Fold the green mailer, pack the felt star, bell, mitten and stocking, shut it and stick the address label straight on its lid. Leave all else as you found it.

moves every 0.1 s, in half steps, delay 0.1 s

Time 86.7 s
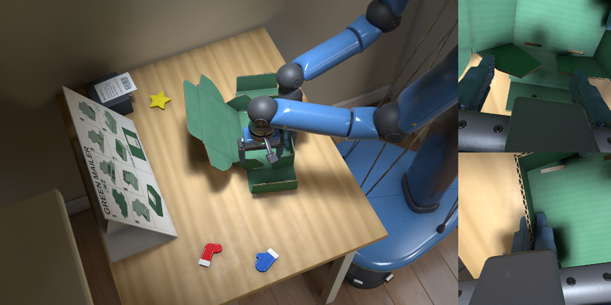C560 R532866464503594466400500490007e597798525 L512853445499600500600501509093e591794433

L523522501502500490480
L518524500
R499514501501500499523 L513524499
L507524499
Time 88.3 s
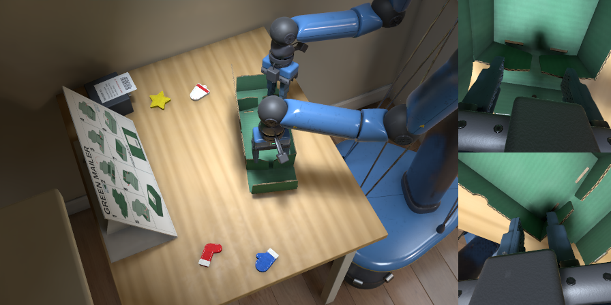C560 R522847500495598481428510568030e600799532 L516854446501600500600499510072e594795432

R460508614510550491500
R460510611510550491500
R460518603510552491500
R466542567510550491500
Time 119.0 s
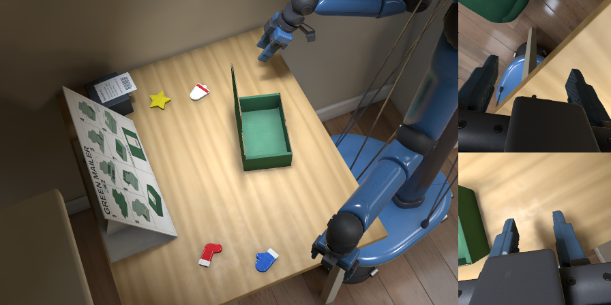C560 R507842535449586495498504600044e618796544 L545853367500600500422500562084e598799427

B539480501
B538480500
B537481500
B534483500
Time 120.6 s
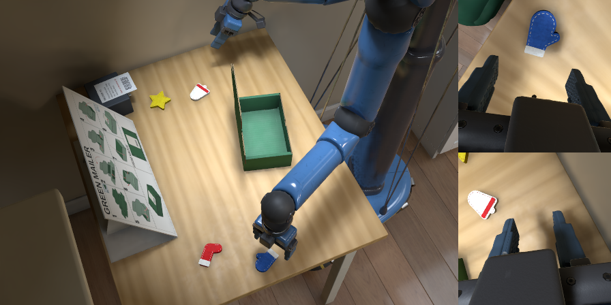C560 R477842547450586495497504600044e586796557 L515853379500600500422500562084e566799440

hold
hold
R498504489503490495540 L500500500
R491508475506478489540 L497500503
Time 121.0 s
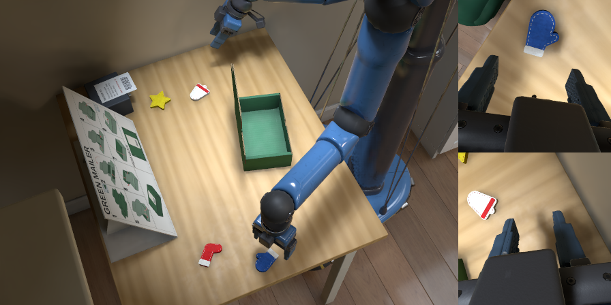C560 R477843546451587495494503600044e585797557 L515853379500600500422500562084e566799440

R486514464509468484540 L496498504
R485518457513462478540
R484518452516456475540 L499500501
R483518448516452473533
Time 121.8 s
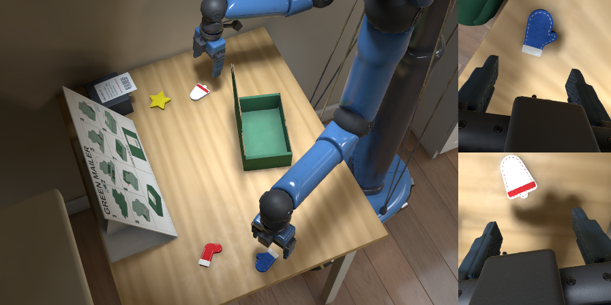C560 R470851524493600496431498572088e552799551 L514852380500600500422500562084e566799440

R490510471509470484500
R493506480506478489500
R498502489
hold
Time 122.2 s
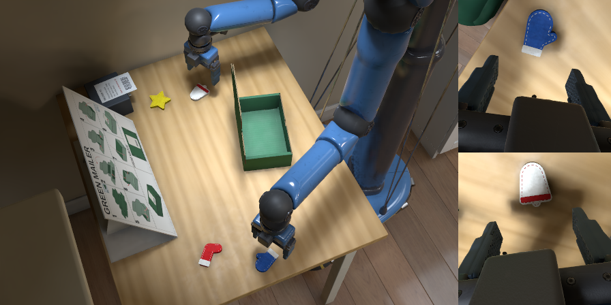C560 R468852520500600500422500562088e543797548 L514852380500600500422500562084e566799440

R500500500500500500500
hold
hold
L491522492500502500487
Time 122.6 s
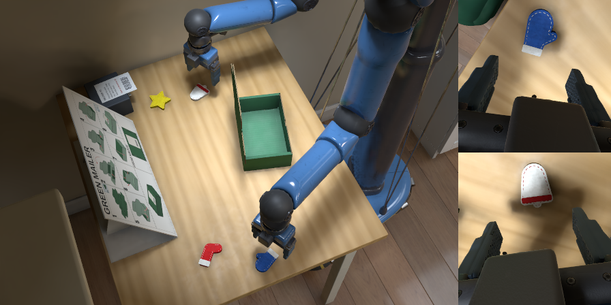C560 R468852520500600500422500562088e543797548 L515852380500600500422500562084e566799440

L481544485
L476560482
L478568482
L487560488
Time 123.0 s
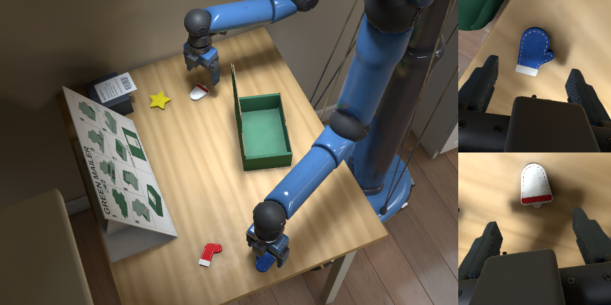C560 R468853520500600500422500562088e543797548 L510867376501600501422500563071e562798435

L495540497
L500518500
L501504501
hold
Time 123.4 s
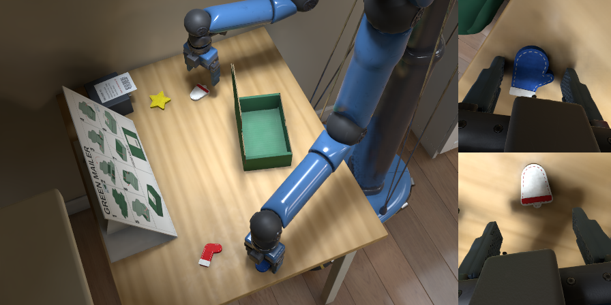C560 R468852520500600500422500562088e543797548 L509871375500600500422500563071e561798434

L500500500499500501460
L500500500500500500460
L500500500500500500460
hold
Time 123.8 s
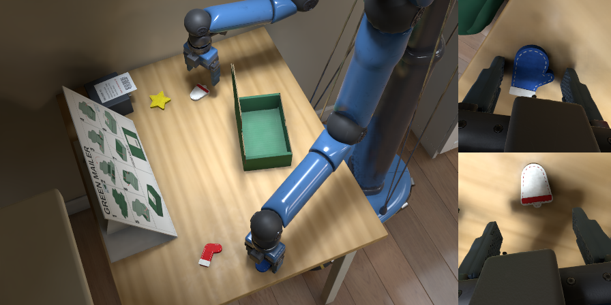C560 R468853520500600500422500562088e543797548 L509871376500600500422500563056e561798435

L500500500500500500460
L500500500500500500460
L500500500500500500490
L500500500500500500490
L500500500500500500490
hold
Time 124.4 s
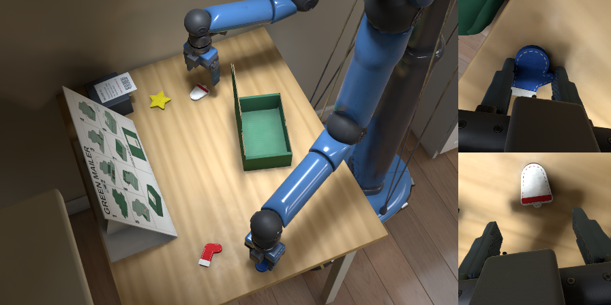C560 R468852520500600500422500562088e543797548 L509871376500600500422500563047e561798435

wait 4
L503474503
L505450512
L512440540501504499500
L520436571503508500500
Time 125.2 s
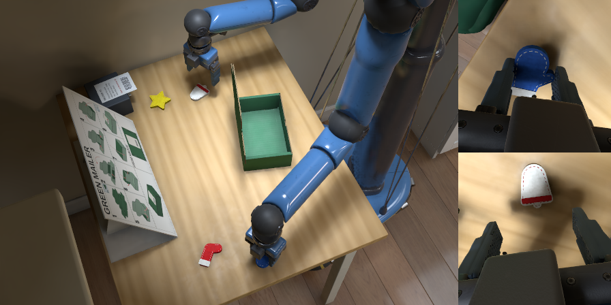C560 R468853520500600500422500562088e543797548 L510862379500600500423500564047e564799439

L524436593503510500500
L527444605501510499500
L525456612501510499500
L519466617503510500500
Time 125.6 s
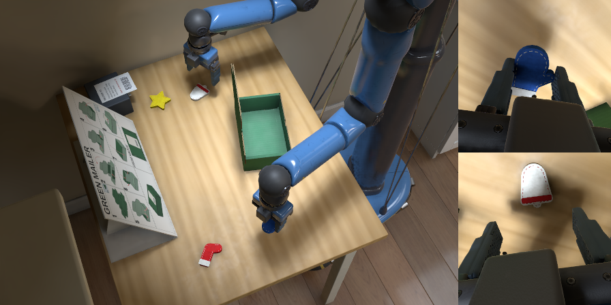C560 R468852520500600500422500562088e543797548 L516850402500600500428500569047e577799451

L512478621503510500500
L504488622503510500500
L500492623503510500500
L499494625503510500500
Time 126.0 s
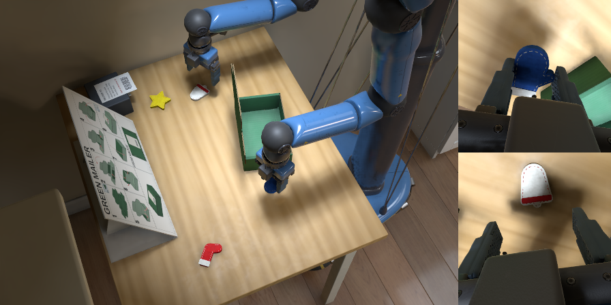C560 R468852520500600500422500562088e543797548 L517846432500600500434500575047e592797454

L493504624503510500500
L487516621500510500500
L484538611500510500500
L480560595501508501500
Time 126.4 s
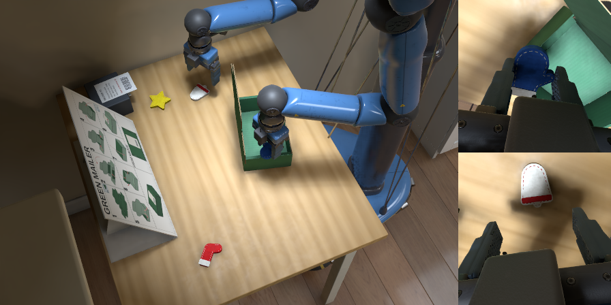C560 R468852520500600500422500562088e543797548 L514851457500600499440501580047e594797445

L487578560
L494586527
L500574508
L501550501500502500510
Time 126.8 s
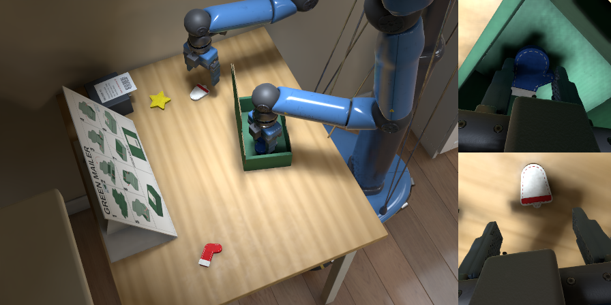C560 R468852520500600500422500562088e543797548 L513868462500600500441500581047e590798443

L500524500500502500508
hold
L500500500
hold
hold
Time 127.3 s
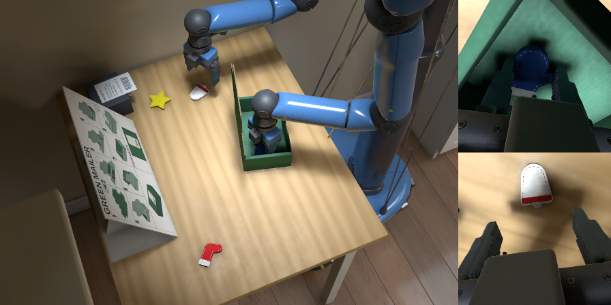C560 R468853520500600500422500562088e543797548 L513870462500600500441500581047e589798443

hold
hold
L500496500
L500476500
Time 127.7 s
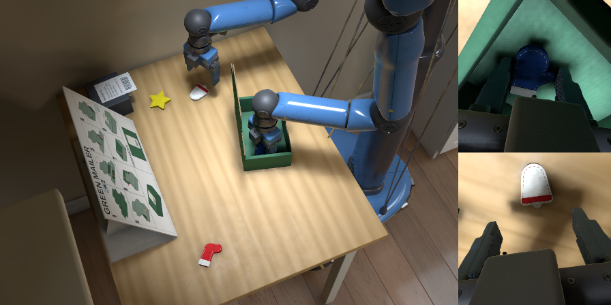C560 R468852520500600500422500562088e543797548 L513869462500600500441500581055e590798443

L500452500
L503430495
L505416482500498500529
L513420451500496500500
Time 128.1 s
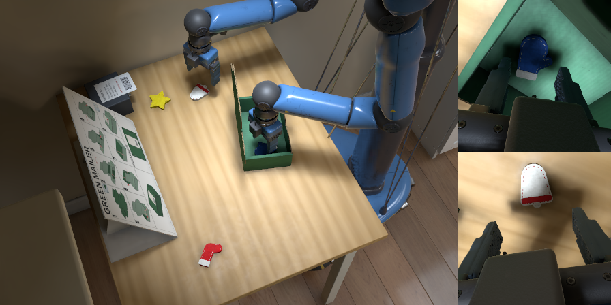C560 R468853520500600500422500562088e543797548 L514853459499600500441500580055e592797443

L523434421501494501500
L525446402501492501500
L523456396500492500500
L519462392499494501500
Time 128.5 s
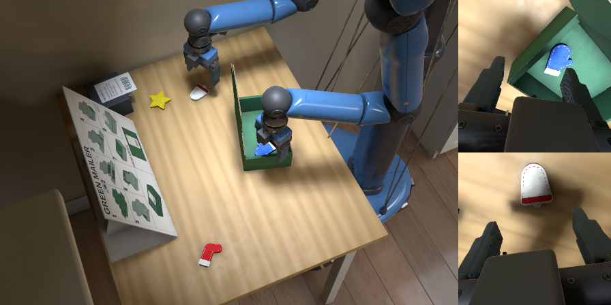C560 R468852520500600500422500562088e543797548 L518842441498600502437498577084e597796451

L511466389497494500500
L496472388499494499500
L479484390499494499500
L456502394497494500500
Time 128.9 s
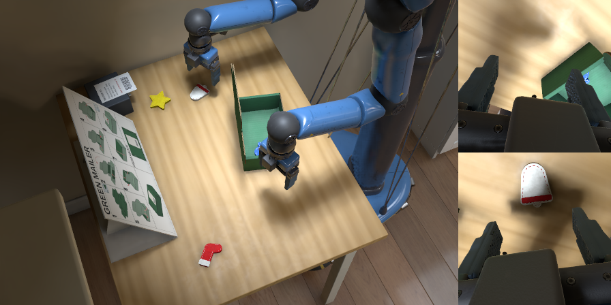C560 R468852520500600500422500562088e543797548 L516836414498600502433497574084e585798455

R499502499500500500487 L436516404497494500500
R495522497 L423526416499496499500
R489544494 L415534426499496499500
R488562492 L409538437497494500500
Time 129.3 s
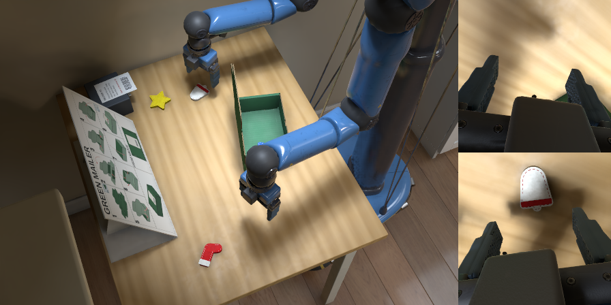C560 R467859519500600500422500562077e542797547 L499843396499600501430498572084e566799443

R488568492 L408540445
R493558495 L413538454499498499500
R497540497499500501460 L423534462499496499500
R500518500499500501460 L441526470
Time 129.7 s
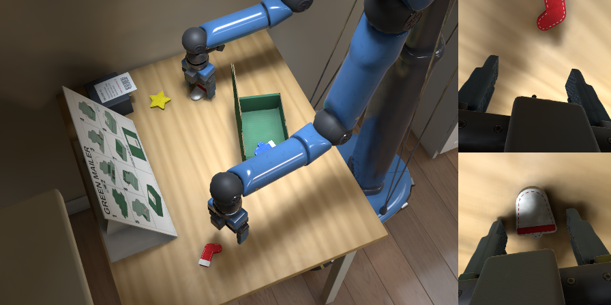C560 R465871518500600500422500562054e539796546 L481851387500600501428500570084e549795432

R501504501500500500460 L460518479499498501500
R501500501500500500490 L479508489
R501500501500500500490
R501500501500500500490
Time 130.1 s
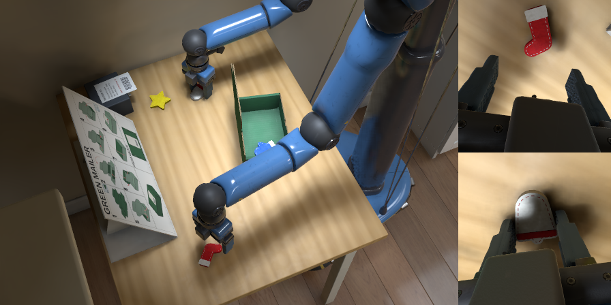C560 R465871518500600500422500562051e538796546 L477852385500600500428500569084e544793429

hold
hold
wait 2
R501476501
R508452506
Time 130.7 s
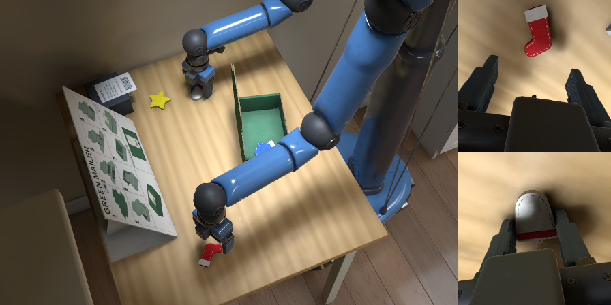C560 R465869519500600500422500562051e539796546 L477853385500600500428500569084e544793429

R531442526500498500500
R557442543500494497500
R581444543500490497500
R596448532500490497500
